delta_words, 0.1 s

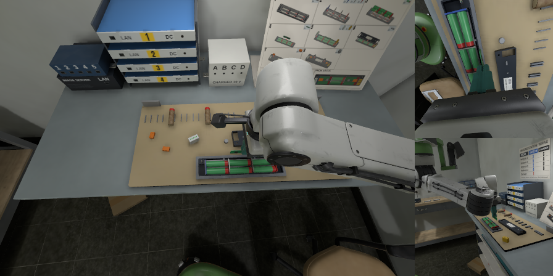R 110 396 150, 0 100 0, -4 0 100, 2. Base. Head 18 65. Camera 472, 0 91 42, 100 0 0

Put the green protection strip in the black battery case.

R left 12 down 18 near 8 tipaway 0 close 2 B500500500
